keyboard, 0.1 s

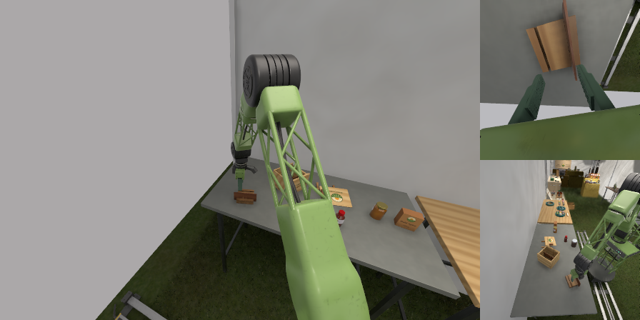R 4 677 775, 0 100 0, -10 0 -100, 60. Base. Camera 775, 0 54 84, 100 0 0

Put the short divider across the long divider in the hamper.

> a3 f1
